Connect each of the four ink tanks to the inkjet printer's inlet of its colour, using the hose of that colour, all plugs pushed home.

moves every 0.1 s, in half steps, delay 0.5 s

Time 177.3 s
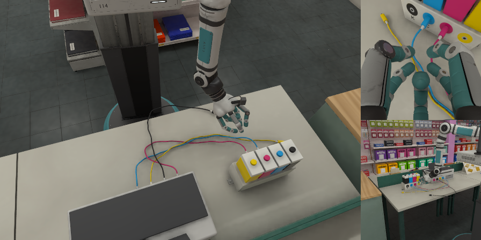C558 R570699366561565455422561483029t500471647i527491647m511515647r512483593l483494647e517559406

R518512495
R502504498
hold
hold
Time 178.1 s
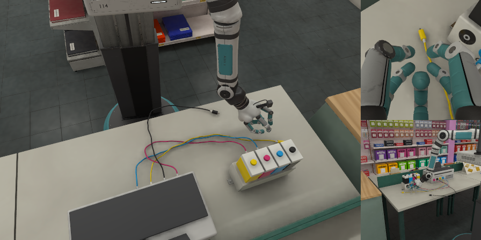C558 R594708370571563469430563466029t500471647i527491647m511515647r512483593l483494647e520572408

R557534470
R543534475
R526530487
R514524494
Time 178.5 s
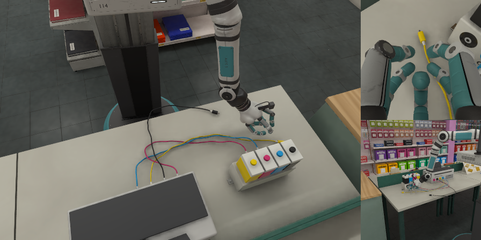C558 R599710368571563469430563466029t500471647i527491647m511515647r512483593l483494647e521578408

R504512498
hold
Rm499503501l498501501
R498500502m499504501l497502501
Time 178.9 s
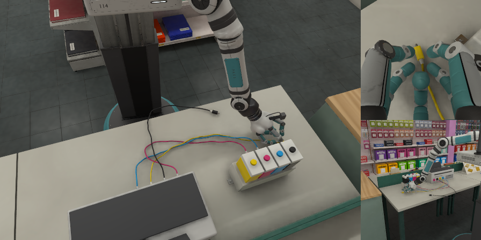C558 R610718361571563469430563467029t500471647i527491647m511515647r512483593l483494647e520592409

Rm493497500l505505500
Rl505506500
hold
Rm498502501l498503501
